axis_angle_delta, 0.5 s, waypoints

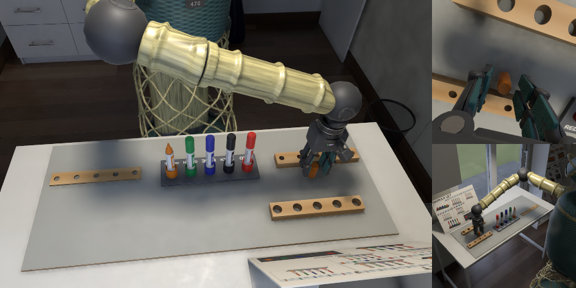R 730 178 53, 0 0 -100, -20 -98 0, 43. Camera 1170 -268 781, -61 22 -76, 32 95 2

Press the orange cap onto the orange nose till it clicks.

position: 0.0 0.0 -0.4; rotation: 0.70 0.69 -0.19 0.3; gripper: 0.3
